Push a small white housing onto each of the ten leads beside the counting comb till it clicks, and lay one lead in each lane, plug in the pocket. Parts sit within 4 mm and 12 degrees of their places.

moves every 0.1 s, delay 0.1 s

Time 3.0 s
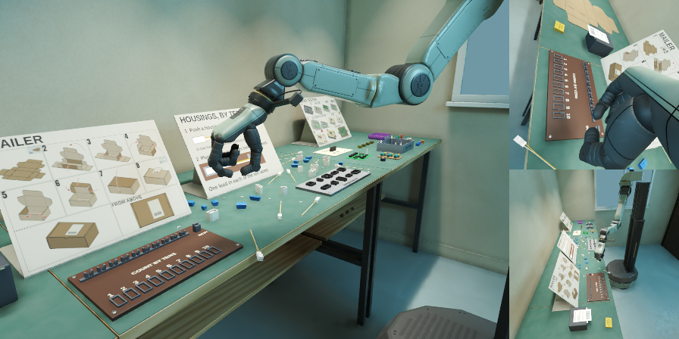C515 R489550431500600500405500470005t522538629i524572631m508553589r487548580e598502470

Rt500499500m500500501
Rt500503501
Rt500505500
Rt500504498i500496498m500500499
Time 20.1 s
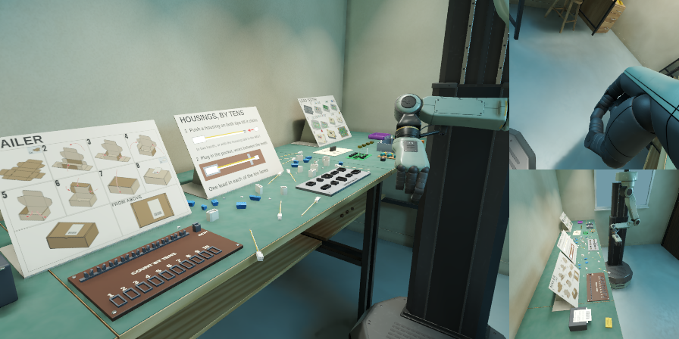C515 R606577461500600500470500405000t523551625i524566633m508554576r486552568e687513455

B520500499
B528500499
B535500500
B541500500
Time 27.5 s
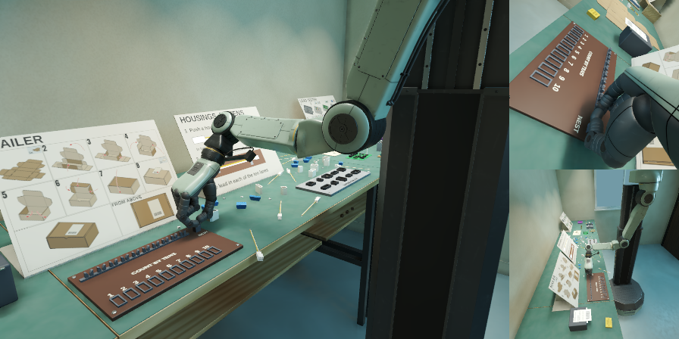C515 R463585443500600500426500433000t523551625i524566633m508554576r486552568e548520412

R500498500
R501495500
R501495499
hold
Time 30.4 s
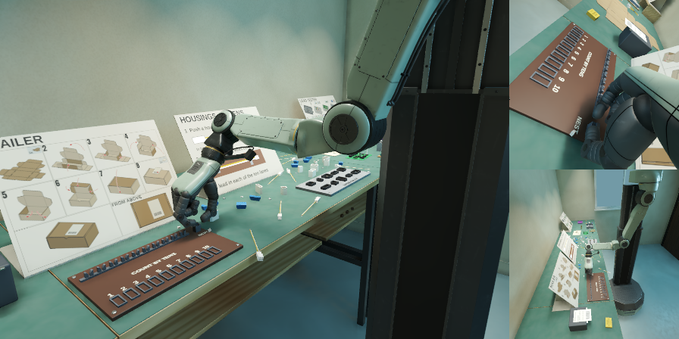C515 R463584443500600500425500433005t522539629i524574631m508553590r486549580e548520412

R517487507499508500500
R531493512499515500500
R543498516499521500500
R550501519500525500500
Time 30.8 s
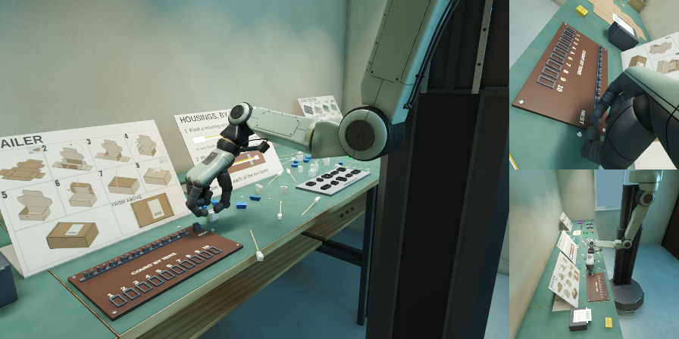C515 R474579446499600499415499447005t522539629i524574631m508553590r486549580e556522408

R548503518500524500500
R542505516500521500500
R530509512500515500500
R515515506501507499500
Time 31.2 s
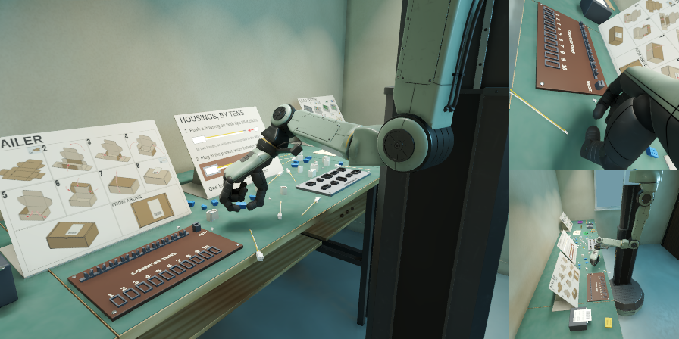C515 R493580453498600499402498478005t522539629i524574631m508553590r486549580e570525395

R505514502501502499500
R501507500
hold
hold
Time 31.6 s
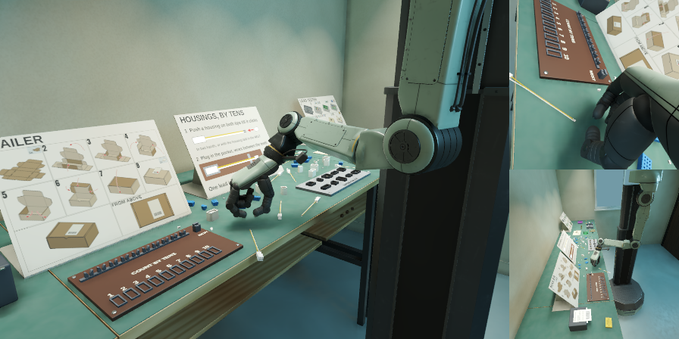C515 R496585454498600499402498482005t522539629i524574631m508553590r486549580e572525392

hold
hold
hold
hold
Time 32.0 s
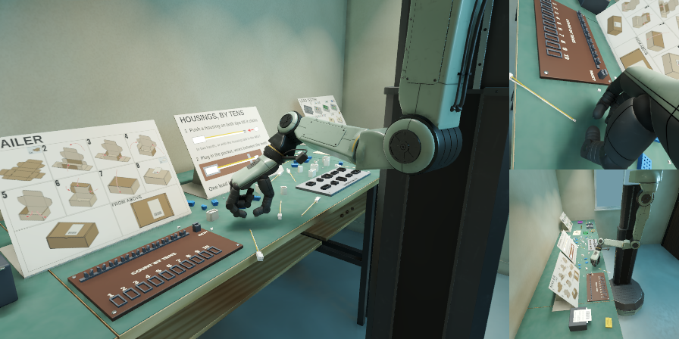C515 R496585454498600500402498482005t522539629i524574631m508553590r486549580e572525392

hold
hold
hold
hold
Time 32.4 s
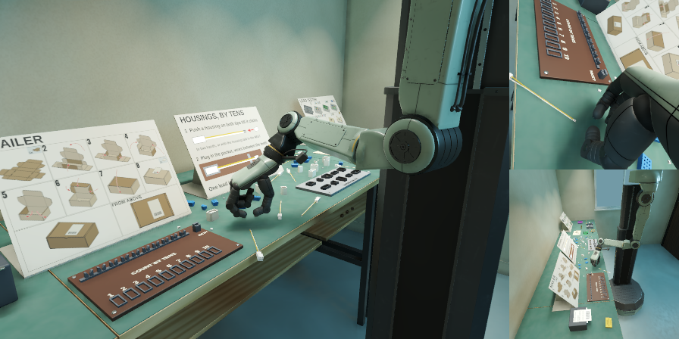C515 R496585454498600500402498482005t522539629i524574631m508553590r486549580e572525392

hold
hold
hold
R496491499500498500500t500501500i500499500
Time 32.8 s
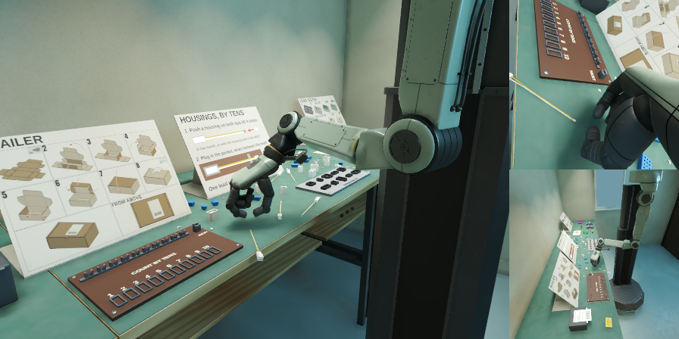C515 R496585454498600500402498482005t522539629i524574631m508553590r486549580e572525392

R489483498500495500500t500502499i500499499
R474486495500489499500t500504498i500497498m500500498r500500498
R461494491500483499500t499500500i500499500m499500500r500500499
R452498489500479499500t500501500i500498500m500500499
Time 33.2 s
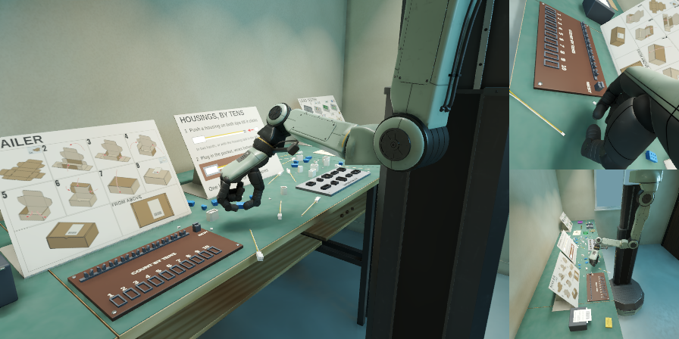C515 R488579452499600500405499470001t522542628i524572630m508553589r486549579e569525397

R449500488500477500500t500503499i500497499m500500497r500500497
R453500489499479500500t501505498i501495498m500500496
R461500491499483500500t500499501i500500501m500500502r500500501
R472502493500488501500i500502502m500500503r500500503
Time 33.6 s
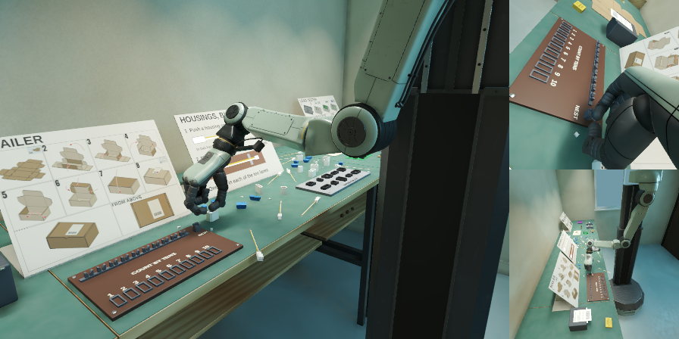C515 R467580448501600500419501441000t523545627i525568629m508553586r486549576e553521411

R483504496500493501500
R492503498500496501500m500500501
hold
hold
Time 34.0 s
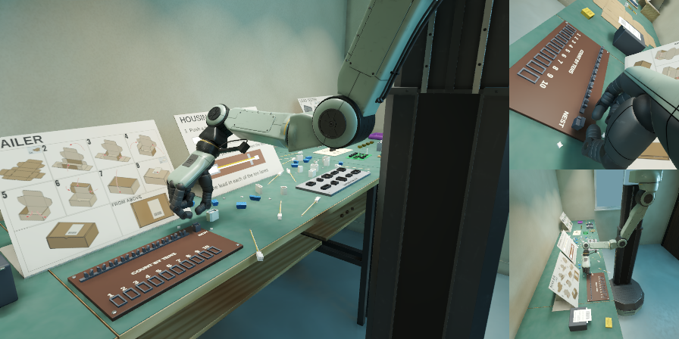C515 R460581447501600500426501433001t522541629i525571631m508552589r486549579e544518416

hold
R502497501498510498500t500499500i499501500
R504495502495520496500
R506496502494526496500
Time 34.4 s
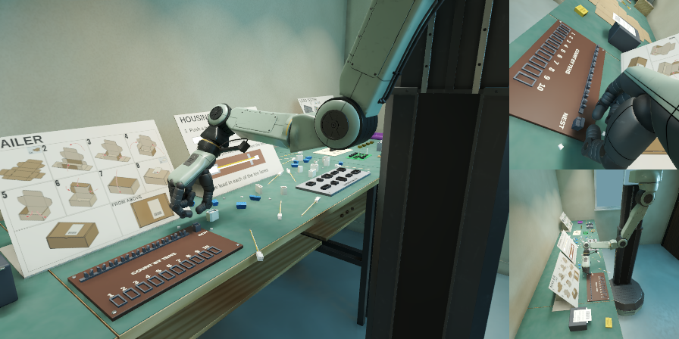C515 R460580447502600498419501441002t522541629i524571631m508552589r486549579e545518415

R506498503493529497500
R507500502493529497500
R507500502493529498500
R507500503492529499500
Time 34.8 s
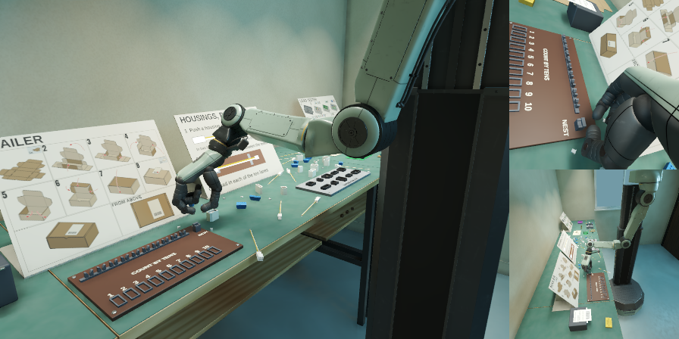C515 R463579448504599485402501481002t522540629i524572631m508552589r486549579e552521410

R508500503492530500500
R508501502493530501500
R508501501493529502500
R509501501493529503500
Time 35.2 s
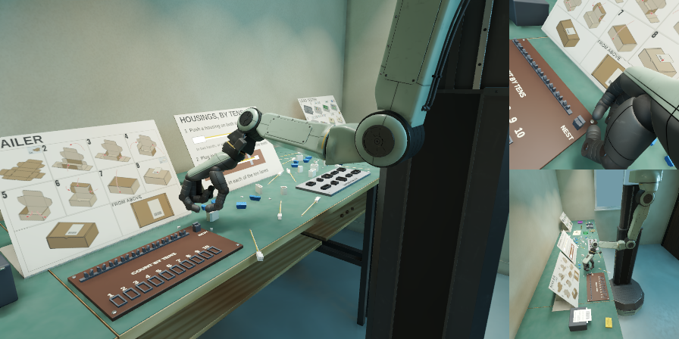C515 R466579448493596473404500527002t522540629i524572631m508552589r486549579e562524402

R509501501493529503500
R509501501493529504500
R509503501494529505500
R508507500495528505500
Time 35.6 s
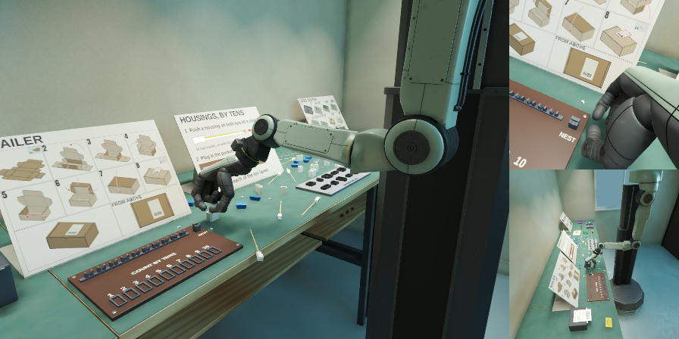C515 R470579449474592470425501566002t522540629i524572631m508552589r486549579e572525392

R507510499496525505500
R506514499498518504500
R503519499
R500516500500502500500
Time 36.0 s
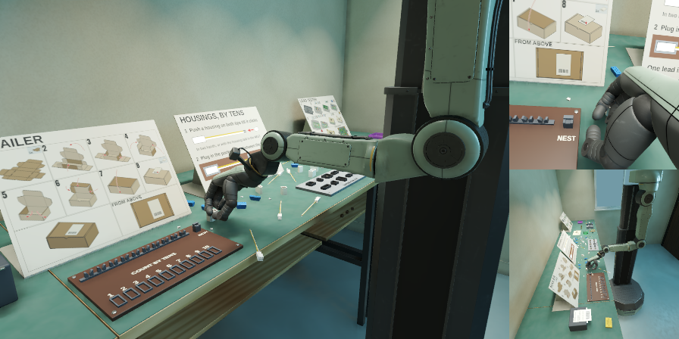C515 R472584449459588476450500586002t522540629i524572631m508552589r486549579e580525385

hold
R500501500
hold
hold
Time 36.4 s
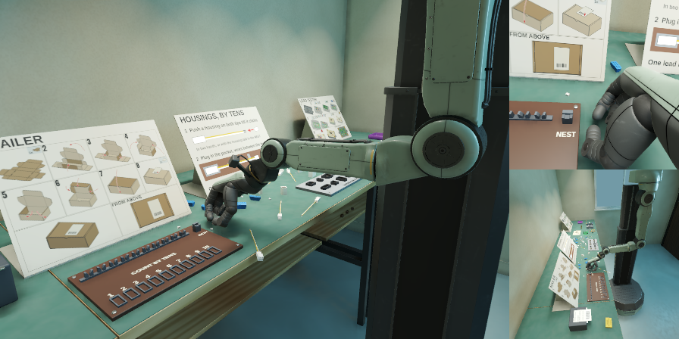C515 R472587449459588476450500587002t522540629i524572631m508552589r486549579e580525385

R500505500
R500513500
R500512499
R500505500
